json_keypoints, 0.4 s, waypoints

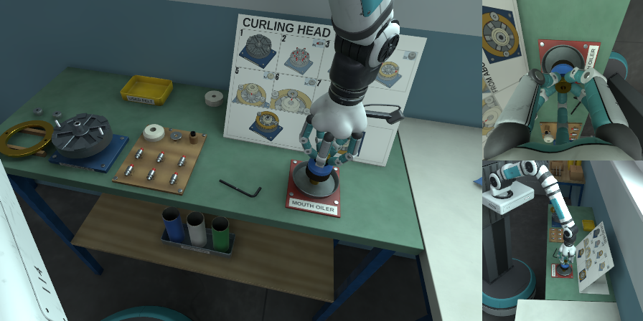R 644 -18 100, 0 0 -100, -97 24 -1, 22, tips 0 -18 147, 19 -6 146, 12 16 147, -12 15 146, -17 -6 146. Base. Camera 231 -208 542, 45 49 -75, 76 -65 3
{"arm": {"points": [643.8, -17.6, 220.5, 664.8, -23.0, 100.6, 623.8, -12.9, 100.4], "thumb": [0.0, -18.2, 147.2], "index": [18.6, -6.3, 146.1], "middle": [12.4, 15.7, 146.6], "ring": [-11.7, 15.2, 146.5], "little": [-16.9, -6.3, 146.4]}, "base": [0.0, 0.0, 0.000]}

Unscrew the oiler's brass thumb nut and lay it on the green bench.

{"arm": {"points": [644.0, -17.1, 220.4, 657.9, -20.7, 100.5, 631.0, -14.4, 100.4], "thumb": [0.0, -5.8, 140.9], "index": [4.4, -3.2, 138.6], "middle": [2.4, 4.7, 138.6], "ring": [-0.6, 3.5, 138.3], "little": [-3.2, -0.2, 138.3]}, "base": [0.0, -0.1, 0.000]}
